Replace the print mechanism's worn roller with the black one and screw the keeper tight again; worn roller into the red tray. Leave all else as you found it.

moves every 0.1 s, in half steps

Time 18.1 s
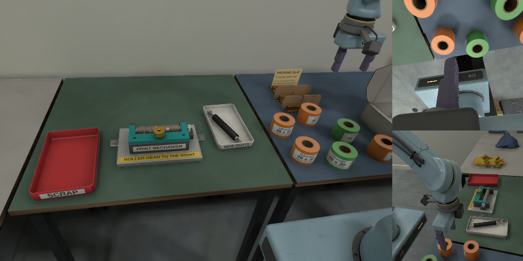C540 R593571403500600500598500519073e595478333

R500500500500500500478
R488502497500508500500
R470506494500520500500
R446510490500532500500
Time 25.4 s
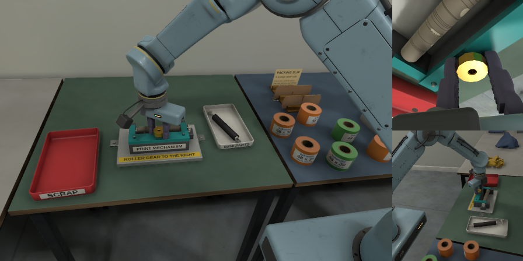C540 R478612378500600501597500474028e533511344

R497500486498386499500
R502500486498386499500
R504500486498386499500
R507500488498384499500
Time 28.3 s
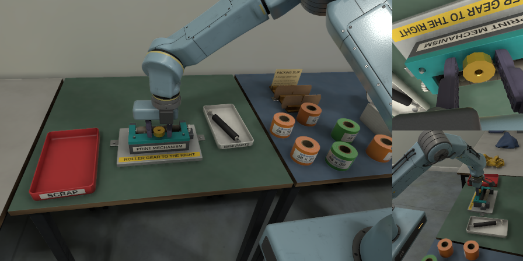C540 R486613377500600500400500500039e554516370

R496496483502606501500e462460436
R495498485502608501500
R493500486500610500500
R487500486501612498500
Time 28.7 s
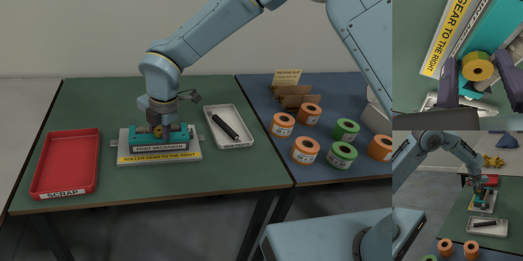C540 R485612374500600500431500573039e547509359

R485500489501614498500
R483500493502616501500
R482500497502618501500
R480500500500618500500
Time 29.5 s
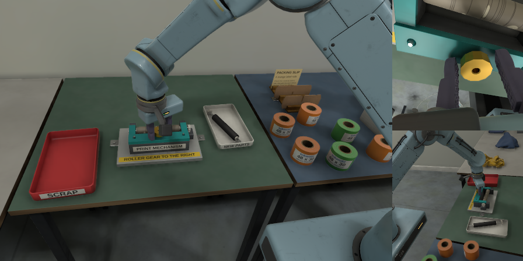C540 R478612375500600500585500553039e534510344

R493500517501618498500
R495500517500618500500
R500500520500620500500
R503500519500618500500
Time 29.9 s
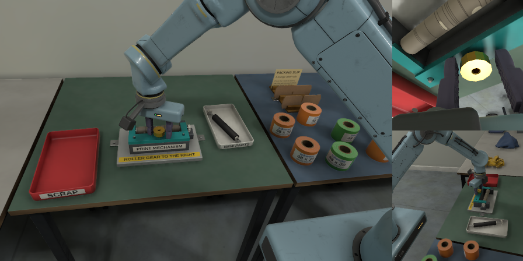C540 R478612379500600500595500467039e529512338

R506500516500618500500
R512502514500618500500
R515500511500618500500
R518500508500620500500
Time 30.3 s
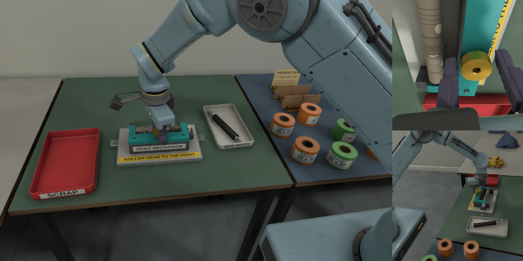C540 R480612382500600500535500406039e524514332

R518500503500618500500
R518502499500618500500
R515500495500604500500
R511498494500580500500
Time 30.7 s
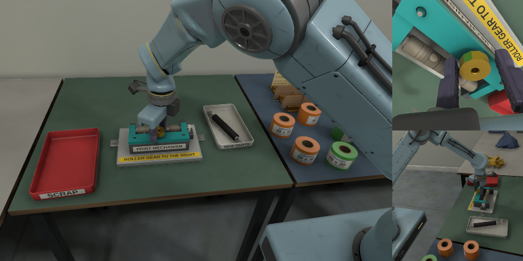C540 R484612381500600500456500410039e520516324

R505500493501550498485
R500502496501520498500
R497500497500492500500
R496500500500464500500
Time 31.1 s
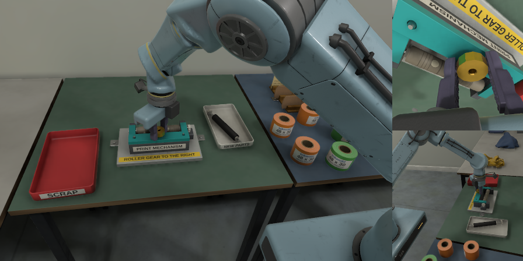C540 R484613380500600500448500415029e518517322

R493500501500434500500
R488500502500404500500
R487500499500386500500
R486500496500382500490
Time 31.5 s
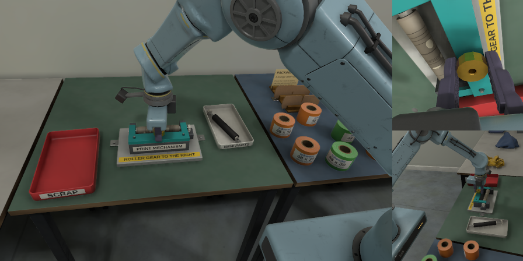C540 R481612381500600500518500402029e522514328

R487500495500380500500
R489500491498380499500
R491500490498382499500
R493500486498382499500
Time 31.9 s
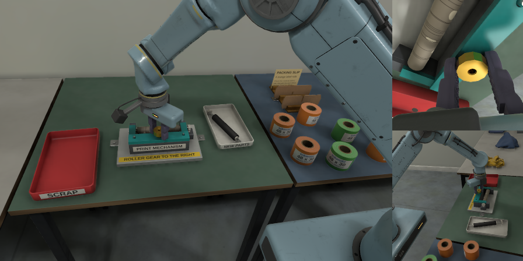C540 R479612379500600501588500452028e527512335

R495500485498382499500
R500500485498382499500
R502500486498382499500
R505500487498380499500
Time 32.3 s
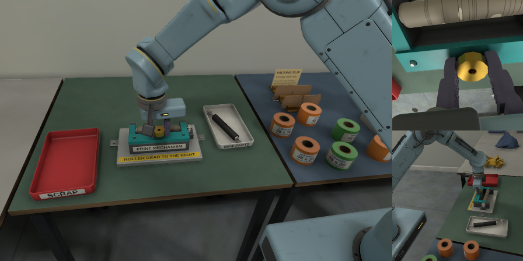C540 R478612376500600500593500538028e532510341

R507500488498380499500
R511500489498382499500
R512502492500382500500
R513502495500382500500
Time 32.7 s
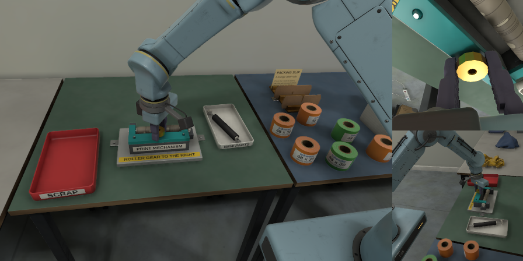C540 R481612374500600500529500596028e538509348

R514502497500382500500
R515502500498380499500
R514502504498382499500
R513502505498386499500
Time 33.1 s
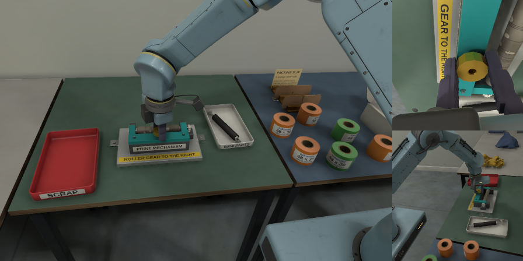C540 R484612374500600501444499583028e544509356

R511502509498388499500
R509502510498390499500
R506502511498392499500
R504502510498394499500
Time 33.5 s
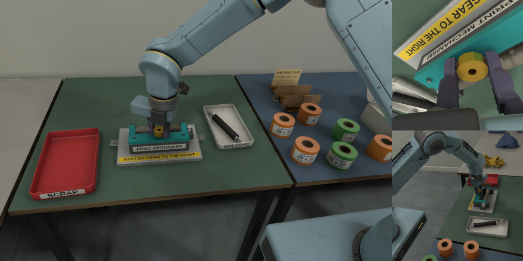C540 R485612377499600501401499516028e549512363

R502502510498398499500
R501502509499414497500e516524533
R499502506499436497500e511520524
R501502503499464497500
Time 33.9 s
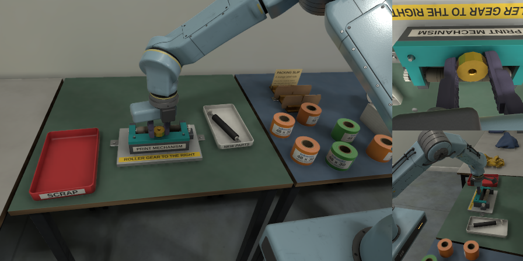C540 R485612379499600501409500459028e553516369

hold
R503502499499498497500
hold
hold
R504502500498502499510
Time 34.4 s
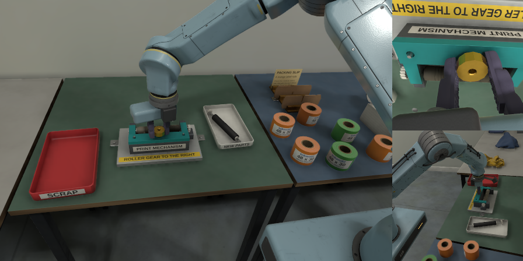C540 R485612379499600501410499457028e553516370

R504502500498506499500
R508502497499526497500
R511502494499550497500
R511502489501576498500e483476464
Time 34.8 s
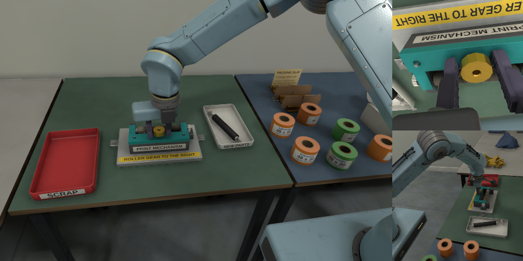C540 R486612378500600500402500481039e553515369

R502500486500594500500e476472455
R496498483500602500500
R495500485500608500500
R491500485502610501500
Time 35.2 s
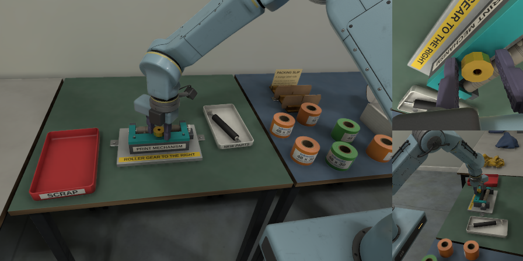C540 R486612375500600500417500555039e548510360

R487498486503612499500
R487500490501612498500
R483500493500616500500
R482500497502620501500
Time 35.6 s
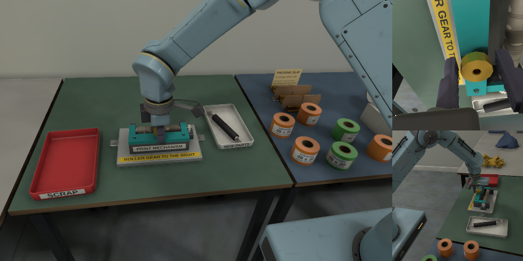C540 R482612373500600500487500599039e542508352

R480500500502620501500
R481500503500618500500
R483500508500618500500
R485500511500618500500
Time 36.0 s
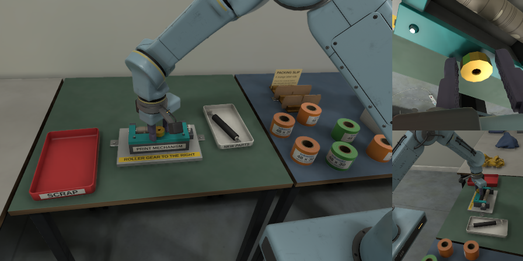C540 R479612374500600500569500572039e535509344

R487500514500618500500
R493500517500618500500
R497500518500618500500
R500500520500618500500
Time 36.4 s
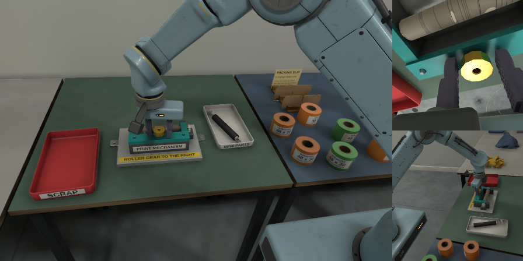C540 R477612378500600500600500492039e530511339

R505500519500620500500
R506500516500618500500
R512502514500618500500
R515502511500620500500
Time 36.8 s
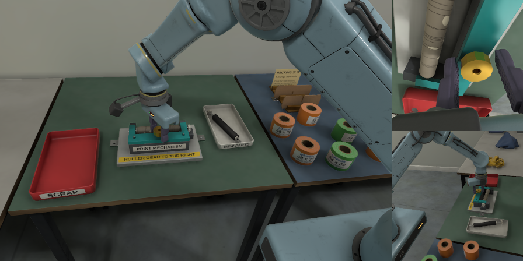C540 R479613381500600500556500417039e525514333

R517500507500618500500
R518500503500616500500
R520500500500618500500
R517500496500606500500
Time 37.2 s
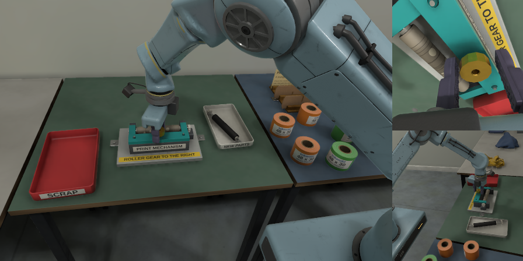C540 R483612381500600500472500404039e520516325

R511500494500582500500
R505500493500554500484
R500500496500522500500
R497500497500494500500
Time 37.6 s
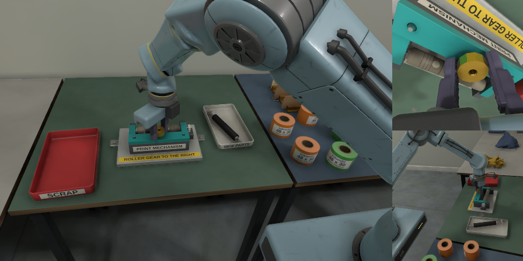C540 R484612380500600500443500418029e518518320

R496500500500468500500
R491500501500438500500
R488500502500406500500
R485500500500386500490
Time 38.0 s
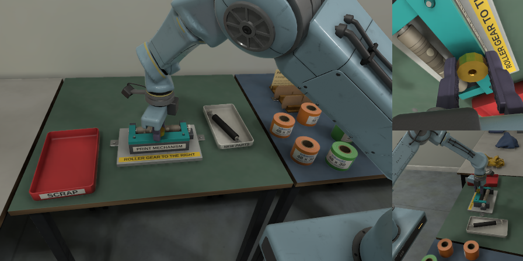C540 R482612381500600500493500400029e520516325

R486500498500380500500
R485500494500380500500
R487500490500380500500
R489500489498382499500
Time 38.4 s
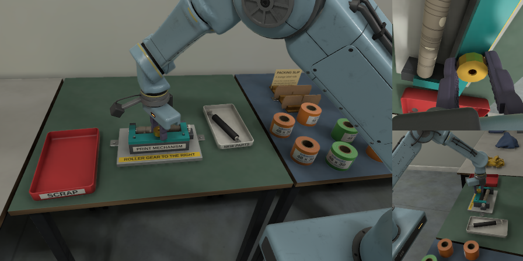C540 R479612380500600501573501432028e525513332

R493500486498382499500
R495500485498380499500
R498500484498382499500
R502500486500380500500
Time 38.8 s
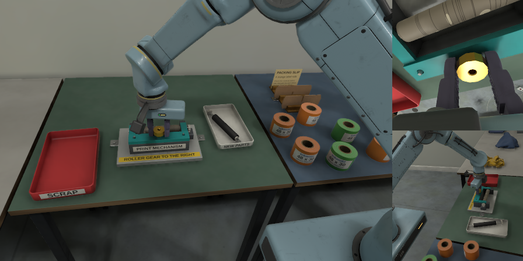C540 R478612377500600500599500514028e530511339

R504500484500380500500
R508500486498380499500
R511500489498380499500
R512500492500382500500
